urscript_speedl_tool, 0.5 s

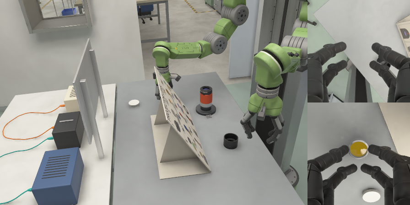R -6 724 1211, -1 100 0, -41 0 -91, 31, tips 19 -23 146, 18 23 146, -18 11 143, -18 -11 143. L 293 574 691, 0 100 1, -88 0 48, 42, tips 18 29 147, 18 -29 147, -18 -29 146, -18 29 147. Base. Camera 1625, -4 53 85, 100 8 0

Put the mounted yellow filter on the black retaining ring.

speedl(in_tool([0.136, -0.019, -0.192, 0.00, -0.10, -0.15]), a=5) # right
rq_move(223) # right
set_thumb([0.000, 0.000, 0.000]) # right
set_index([0.000, 0.000, 0.000]) # right
set_middle([0.000, 0.000, 0.000]) # right
set_ring([0.000, 0.000, 0.000]) # right
speedl(in_tool([-0.001, 0.000, -0.001, 0.00, 0.00, 0.00]), a=5) # left
rq_move(170) # left
set_thumb([0.000, 0.000, 0.000]) # left
set_index([0.000, 0.000, 0.000]) # left
set_middle([0.000, 0.000, 0.000]) # left
set_ring([0.000, 0.000, 0.000]) # left
set_base([0.000, 0.000, 0.000])
